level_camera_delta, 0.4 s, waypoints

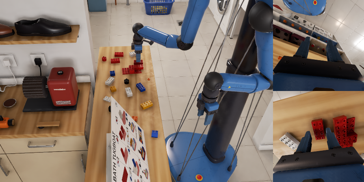R 9 990 1450, 0 100 0, 3 0 -100, 44. L 312 877 794, 0 100 0, 33 0 -94, 49. Base. Camera 1034, 0 67 75, 100 0 0

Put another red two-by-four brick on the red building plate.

R500511499500500500460 L500500500 B500500500
